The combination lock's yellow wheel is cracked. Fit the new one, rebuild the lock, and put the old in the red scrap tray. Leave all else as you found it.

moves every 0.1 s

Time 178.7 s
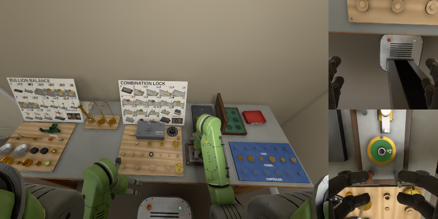C553 R545679317500600500497500400039t519473630i518528630m482528630r482472630e551636243 L456671270500600500600500498126t518574647i518426647m482426647r482574647e447633198

R446500500t500499500i500499500m500500501r500500501
R446505500t500501499i500496499m500496499r500504499
R447508500t500500501i500500501m500500501r500500501
R447509500t500501500i500498500m500497500r500503500
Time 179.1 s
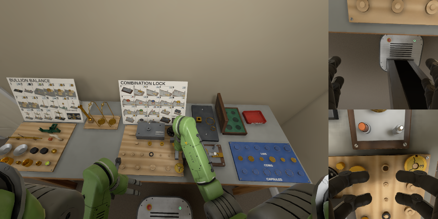C553 R519681317501600500497500400036t519474630i518525630m482525630r482475630e549637248 L456671270500600500600500498126t518574647i518426647m482426647r482574647e448633198

R447509500t500500501i500501501m500501501r500499501
R447510500
R447510500
R447510500
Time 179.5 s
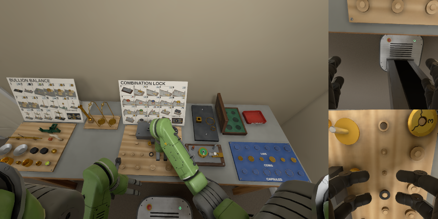C553 R496686317501600500497500400036t519474631i518526631m482526631r482474631e542639256 L456671270500600500600500498126t518574647i518426647m482426647r482574647e448633198

R449509500
R456508500
R467506500
R481503500
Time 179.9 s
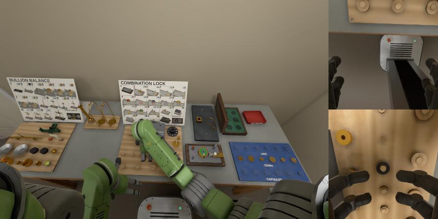C553 R480689317501600500497500400036t519474631i518526631m482526631r482474631e533638262 L456671270500600500600500498126t518574647i518426647m482426647r482574647e448633198

R493501500
hold
hold
hold
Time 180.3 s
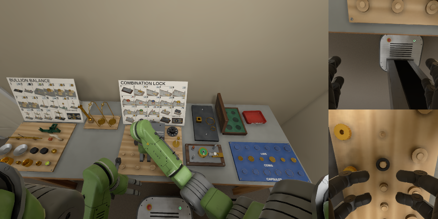C553 R478689317500600500497500400036t519474631i518526631m482526631r482474631e531638262 L456671270500600500600500498126t518574647i518426647m482426647r482574647e448633198

hold
R501502500
R501506500
R500514500
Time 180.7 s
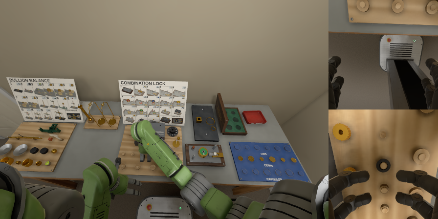C553 R479691317500600500497500400036t519474631i518526631m482526631r482474631e532638262 L456671270500600500600500498126t518574647i518426647m482426647r482574647e448633198

R500521499
R501521499
R501515500t500503500i500497500m500497500r500503500
R501508500t500505500i500495500m500495500r500505500
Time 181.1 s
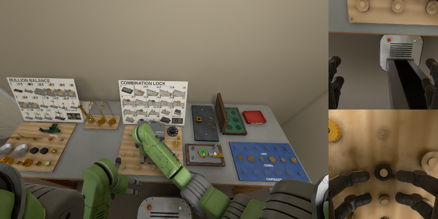C553 R478699317500600500497500400033t519476631i518524631m482524631r482476631e532640262 L456671270500600500600500498126t518574647i518426647m482426647r482574647e448633198

R501503499i500495500m500495500r500505500
R501501499t500503500i500495500m500495500r500505500
Rt500502500i500495500m500495500r500505500
Rt500502500i500495500m500495500r500505500
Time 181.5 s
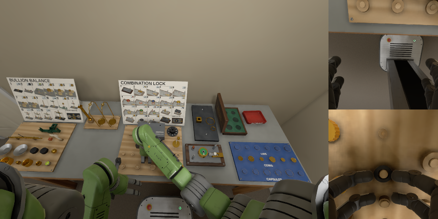C553 R478700317500600500497500400023t519480631i518519631m482518631r482482631e532640262 L456671270500600500600500498126t518574647i518426647m482426647r482574647e448633198

Rt500503500i500495500m500495500r500505500
Rt500504500i500500499m500495500r500505500
Rt500501500i500500499m500495500r500505500
Rt500499499m500495500r500505500
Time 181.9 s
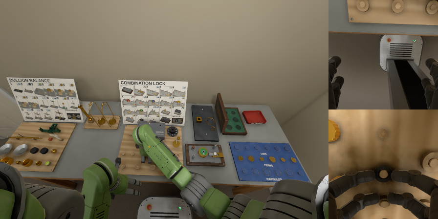C553 R479700317500600500497500400021t519482631i518519631m482512631r482488631e532640262 L456671270500600500600500498126t518574647i518426647m482426647r482574647e448633198

Rm500495500r500505500
Rm500495500r500505500
Rm500495500r500505500
Rt500502500m500499499r500501499
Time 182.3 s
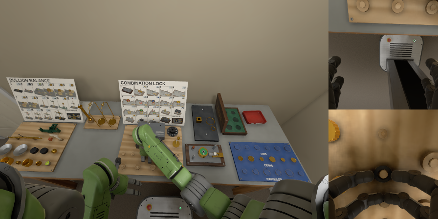C553 R479700317500600500497500400022t519481630i518519631m482507631r482493631e532640262 L456671270500600500600500498126t518574647i518426647m482426647r482574647e448633198

Rt500507497i500491496m500493495r500507495
Rt500513495i500483492m500486490r500514490
Rt499515492i500478487m500482487r500518487
hold
Rt500515491i500477486m500482488r500518488
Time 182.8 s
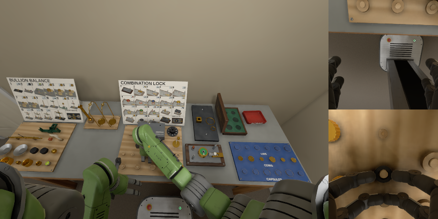C553 R479699317500600500497500400021t518483631i518519631m482506629r482494629e532640262 L456671270500600500600500498126t518574647i518426647m482426647r482574647e448633198

hold
R501496499
R503492499
R512485500
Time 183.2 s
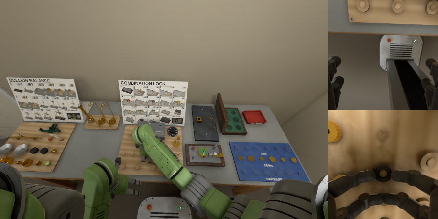C553 R479698317500600500497500400020t519482631i518518631m482506630r482494630e532640261 L456671270500600500600500498126t518574647i518426647m482426647r482574647e448633198

R524480500
R537481499
R546484499
R550486500
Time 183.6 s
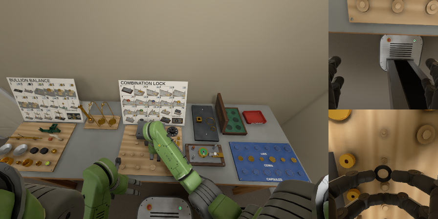C553 R493690317499600500497500400020t519482632i518518631m482506630r482494630e540640257 L456671270500600500600500498126t518574647i518426647m482426647r482574647e448633198

R550486500
R550487500
R549487500
R550487500
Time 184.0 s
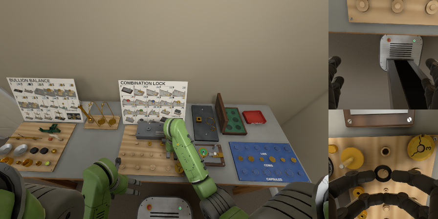C553 R514684317499600500497500400020t519482632i518518631m482506630r482494630e548639250 L456671270500600500600500498126t518574647i518426647m482426647r482574647e448633198

R550487500t499516489i500478487
R551489499
R551491500
R551495500
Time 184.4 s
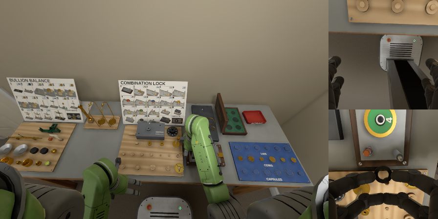C553 R536679318499600500497500400021t517482631i518519631m482506630r482494630e551637245 L456671270500600500600500498126t518574647i518426647m482426647r482574647e448633198

R548500500
R537512500
R522521500
R510518500
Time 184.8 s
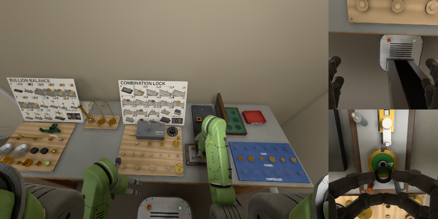C553 R551684318499600500497500400021t517483631i518519631m482506630r482494630e552638243 L456671270500600500600500498126t518574647i518426647m482426647r482574647e448633198

R503510500
R501505499
hold
R500499500500501499500t502516490i499477486
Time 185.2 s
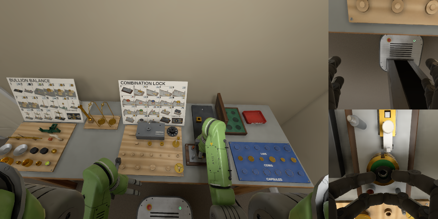C553 R552687318500600500497500400021t517483631i518519631m482506630r482494630e552639242 L456671270500600500600500498126t518574647i518426647m482426647r482574647e448633198

R500499500i499477486
R500500500500500500500i499477486
Rt499515491i499477486
Ri499477486
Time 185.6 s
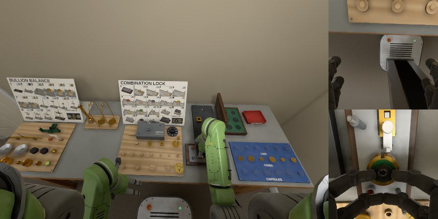C553 R552687318500600500497500400020t520483631i518519631m482506630r482494630e552639242 L456671270500600500600500498126t518574647i518426647m482426647r482574647e448633198

R500501500i499477486
R499502500i499477486
R499503500i499477486
R500503500t500516489i499477486
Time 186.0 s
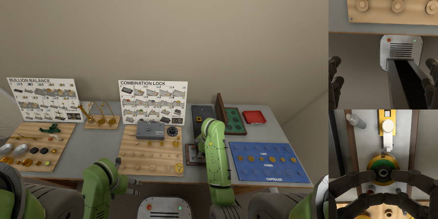C553 R552687318500600500497500400019t519483632i518518631m482506630r482494630e552639242 L456671270500600500600500498126t518574647i518426647m482426647r482574647e448633198

R500502500t500517489i499477486m500481487r500519487
Ri499476487
Ri499476487
Ri499476485
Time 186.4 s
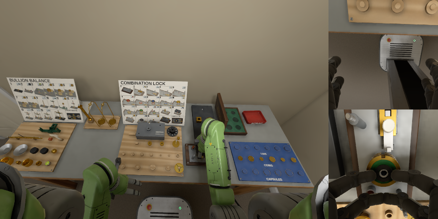C553 R552688318500600500497500400020t519483632i518519632m482506630r482494630e552639242 L456671270500600500600500498126t518574647i518426647m482426647r482574647e448633198

Ri499476485
R500503499i499476485
R500506499i499476485
R500507499i499476485
R500509499i499476486
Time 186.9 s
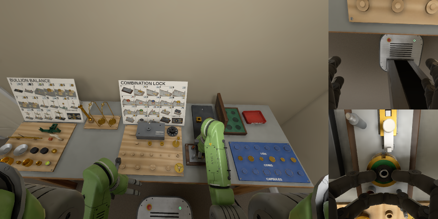C553 R552688318501600501497501400020t519483631i518519631m482506630r482494630e552639243 L456671270500600500600500498126t518574647i518426647m482426647r482574647e448633198

R500510499t500516490i499476486
Ri499475487
R500509499
hold
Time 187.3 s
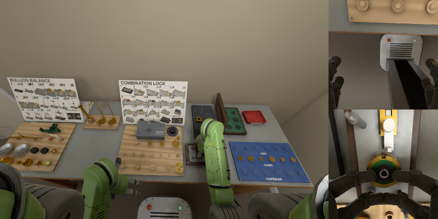C553 R552689319501600501497501400021t519484630i518520631m482506630r482494630e552640243 L456671271500600500600500498126t518574647i518426647m482426647r482574647e448633199

hold
R501504499
R501499499
R501498499
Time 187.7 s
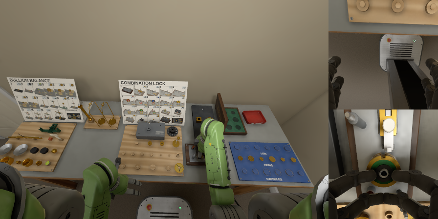C553 R552688318501600500497500400020t519483631i518519631m482506630r482494630e552639242 L456671270500600500600500498126t518574647i518426647m482426647r482574647e448633198

R501497499
hold
hold
R501499500t499513492i500481489m500485490r500515490
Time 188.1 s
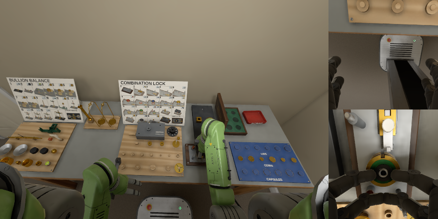C553 R552688317500600500497500400020t520483632i518519632m482506630r482494630e552639242 L456671270500600500600500498126t518574647i518426647m482426647r482574647e448633198

R501501500t500505498i500493497m500494497r500506497
Rt500499500i500501500m500501500r500499500
Rt500498500
Rt500498500i500503500m500502500r500498500
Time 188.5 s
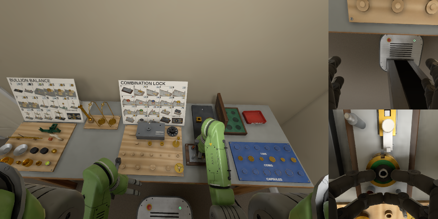C553 R552688318500600500497500400021t519482632i518519632m482507630r482493630e552639242 L456671270500600500600500498126t518574647i518426647m482426647r482574647e448633198

Rt500497500i500504500m500502500r500498500
Rt500495500i500506500m500507500r500493500
Rt500491500i500509499m500516500r500484500
Rt499494499m500516500r500484500
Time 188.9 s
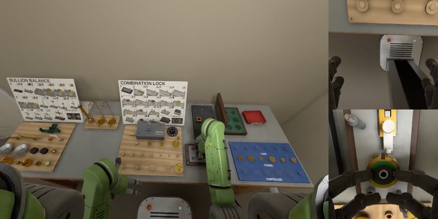C553 R552688318500600500497500400030t519478632i518524632m482511630r482488630e552639242 L456671270500600500600500498126t518574647i518426647m482426647r482574647e447633198

Rt499498499i500503499r500489500
R500498500i500498499
R500495500t500496501i500499499m500504500r500496500
R498486501t500500499i500498499m500502500r500498500
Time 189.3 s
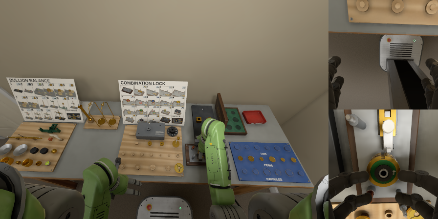C553 R552687318500600500497500400039t518473631i518527631m482526630r482474631e552639242 L456671270500600500600500498126t518574647i518426647m482426647r482574647e448633198

R495476502t500499499i500501500m500503500r500497500
R483478507
R468488513
R459497519
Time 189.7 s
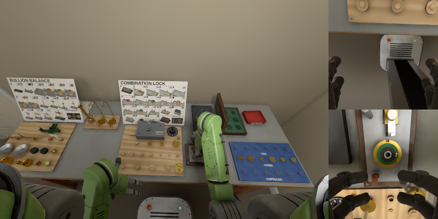C553 R544679321500600500497500400040t518472630i518528631m482528631r482472631e551636247 L456671270500600500600500498126t518574647i518426647m482426647r482574647e447633198

R456503520
R457507519
R459507518
R467506515
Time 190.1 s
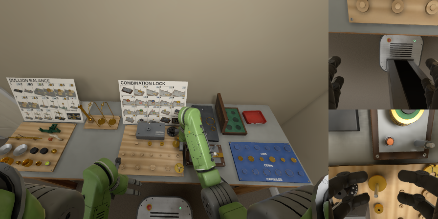C553 R526681329501600499497499400041t518472630i518528631m482529631r482471631e547637258 L456671270500600500600500498126t518574647i518426647m482426647r482574647e448633198

R477505510
R487503505
hold
hold
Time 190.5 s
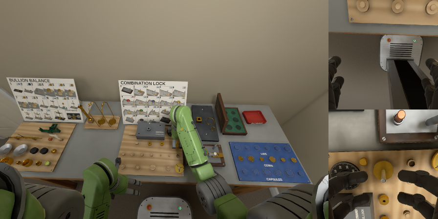C553 R520683332501600500497500400041t518472630i518528631m482529631r482471631e545637262 L456671270500600500600500498126t518574647i518426647m482426647r482574647e448633198

hold
hold
R500512500
R500524500
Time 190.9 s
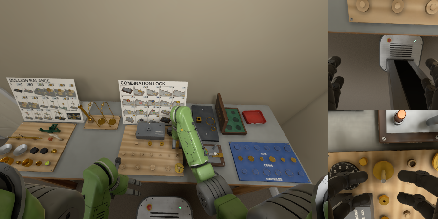C553 R519685332500600500497500400041t518472630i518528631m482529631r482471631e545638261 L456671270500600500600500498126t518574647i518426647m482426647r482574647e448633198

R501528499
R501525500t500504500i500497500m500497500r500503500
R500520499t500506500i500491500m500492500r500508500
R500515499t500507500i500489500m500489500r500511500
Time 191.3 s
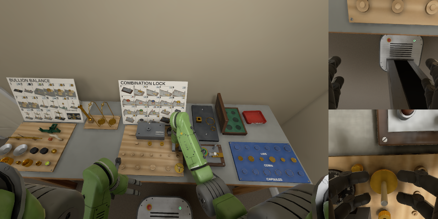C553 R520696332500600499497499400034t518475631i518525631m482526631r482474631e545641260 L456671270500600500600500498126t518574647i518426647m482426647r482574647e448633198

R500508499t500508500i500495500m500495500r500505500
Rt500498500i500500499m500498500r500502500
Ri500496498m500497498r500503498
Rt500499498i500493497m500493497r500506497
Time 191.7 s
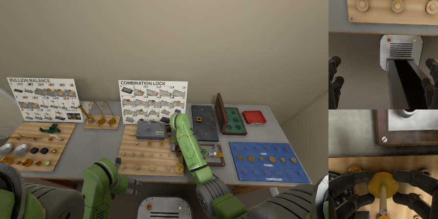C553 R519698332500600500497500400028t518477631i518521630m482521630r482479631e545641260 L456671270500600500600500498126t518574647i518426647m482426647r482574647e448633198

Rt500503497i500491496m500491496r500509496
Rt500503498i500492497m500492497r500508497
hold
hold
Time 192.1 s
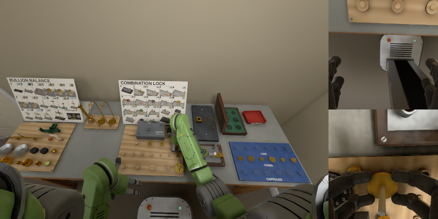C553 R519698332500600500497500400025t518477629i518519629m482519630r482479630e545642260 L456671270500600500600500498126t518574647i518426647m482426647r482574647e448633198

R501490500
R502480500
R510474497i500494498m500495498r500507497
R520473492m500494497r500508497
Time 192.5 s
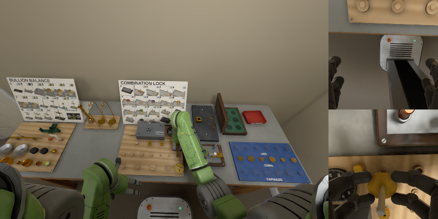C553 R521691331500600500497500400025t518477629i518518629m482519630r482479630e546640259 L456671270500600500600500498126t518574647i518426647m482426647r482574647e448633198

R530475487
R537478484
R541482483
R543485483
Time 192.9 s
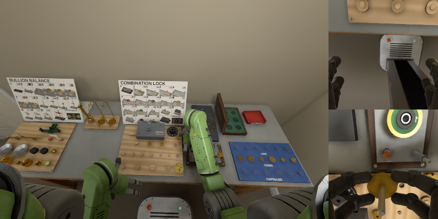C553 R534682326500600501497501400025t518477629i518518629m482519630r482479630e550638252 L456671270500600500600500498126t518574647i518426647m482426647r482574647e448633198

R543490482
R542496482
R535504485
R525511489
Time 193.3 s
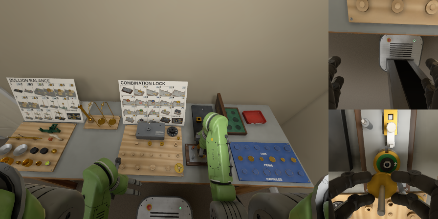C553 R553680319499600500497500400025t518477629i518518629m482519630r482479630e552637244 L456671270500600500600500498126t518574647i518426647m482426647r482574647e448633198

R514511494
R505508498
R500504500
hold
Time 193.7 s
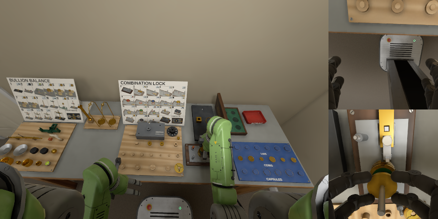C553 R556684317500600500497500400025t518477629i518518629m482519630r482479630e552638243 L456671270500600500600500498126t518574647i518426647m482426647r482574647e448633198

Rr500509496
hold
hold
R500501499
R500502499
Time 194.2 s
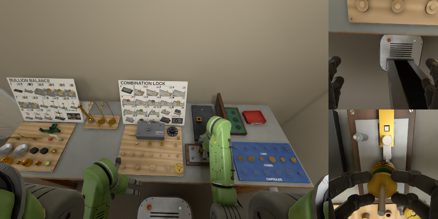C553 R556684317500600500497500400025t518477629i518518629m482519630r482479630e552638243 L456671270500600500600500498126t518574647i518426647m482426647r482574647e448633198

R500504500
R500505500
R500508499t500502499
R500511500
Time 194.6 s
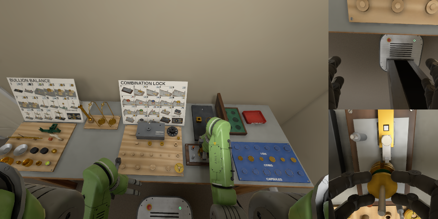C553 R557685317500600500497500400025t518478629i518518629m482519629r482479630e552639242 L456671270500600500600500498126t518574647i518426647m482426647r482574647e448633198

R500507501
hold
hold
R500500500i500495499m500495498r500506498
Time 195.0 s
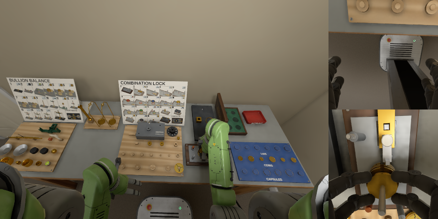C553 R556688317500600500497500400025t518478629i518518629m482519629r482479630e552639242 L456671270500600500600500498126t518574647i518426647m482426647r482574647e448633198

R500501500t500501500i500498500m500498500r500502500
Rt500499500i500501500m500501500r500499500
Rt500498500i500501500m500501500r500499500
Rt500498500i500502500m500502500r500498500
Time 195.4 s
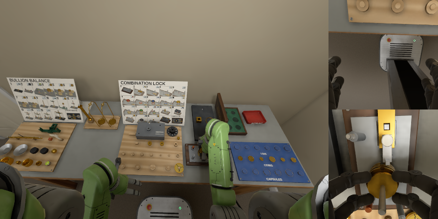C553 R556688317500600500497500400028t518476630i518520630m482520630r482478630e552640242 L456671270500600500600500498126t518574647i518426647m482426647r482574647e448633198

Rt500497500i500502500m500503500r500498500
Rt500496500i500506500m500506500r500495500
Rt500498500i500507500
Ri500505500
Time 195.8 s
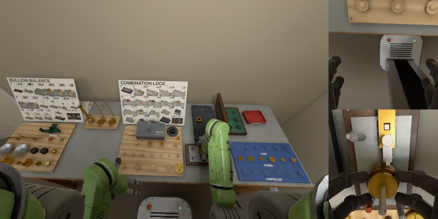C553 R556688317500600500497500400037t518473630i518525630m482525630r482474630e552639242 L456671270500600500600500498126t518574647i518426647m482426647r482574647e448633198

R500498500t500500501
R500492500i500500501m500501501r500500501
R499484500t500497501i500503501m500504501r500497501
R496474502t500493504i500509506m500509506r500491506
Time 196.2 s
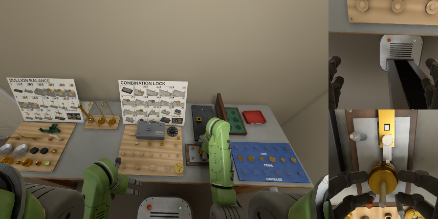C553 R556685317500600500497500400040t518472631i518528631m482528631r482472631e552638242 L456671270500600500600500498126t518574647i518426647m482426647r482574647e448633198

R489469505t500490510i500513513m500513513r500487513
R479471509t500485515i500515514m500515514r500485514
R470479514t500484510i500517509m500517509r500483509
R463491518t500484505i500517504m500517504r500483504
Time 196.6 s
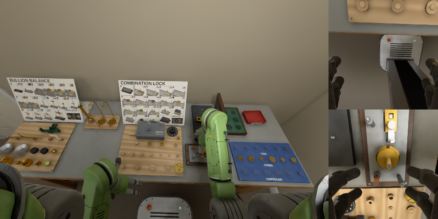C553 R548673321500600500497500400076t518455645i518547646m482547646r482453646e551634248 L456671270500600500600500498126t518574647i518426647m482426647r482574647e448633198

R459499520t500484501i500515501m500515501r500485501
R457503520t500488500m500510500r500490500
R457503520
R457503519i500502500e487498524
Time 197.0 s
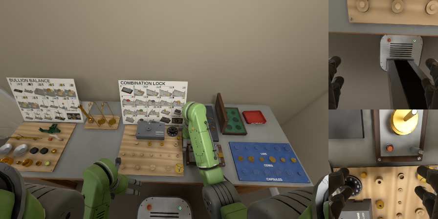C553 R530674330501600500497500400107t518439647i518561647m482561647r482439647e547634259 L456671270500600500600500498126t518574647i518426647m482426647r482574647e448633198

R457503519
R458503520
R458502520
R457502520
